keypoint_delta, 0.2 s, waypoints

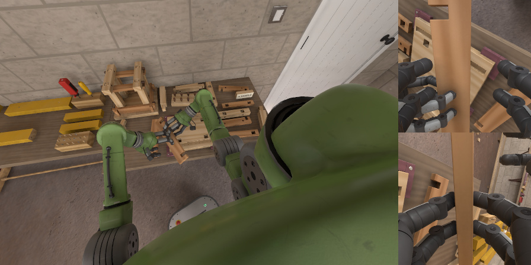R -159 661 383, -71 53 -46, -44 -84 -31, 9, tips 18 -13 146, 18 13 146, -18 13 146, -18 -13 145. L -168 620 292, 43 87 25, -74 50 -44, 69, tips 18 43 146, 18 -42 146, -18 -42 147, -18 42 146. Base. Head -31 59. Camera 834, 0 86 51, 100 0 0

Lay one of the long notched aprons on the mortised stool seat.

R500496507525513489533531489t500527484i500463476m500463476r500536477 L453506485497503496503499500t500500500i500500500m500500500r500500500
